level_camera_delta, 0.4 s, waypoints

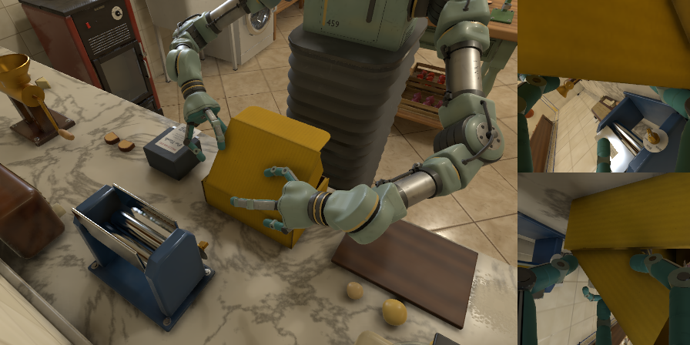R -119 534 597, 36 57 -74, 93 -32 21, 66, tips 0 -41 146, 36 21 147, -35 20 147. L -13 532 434, -71 47 52, 32 88 -35, 109, tips 0 63 147, 54 -31 147, -54 -31 146. Base. Camera 662, -2 72 69, 100 3 0

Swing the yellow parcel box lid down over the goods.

R500501501500500500483t500500500i498501500m508497499 L500506502500499500501t500500500i502500500m500500500 B500500500
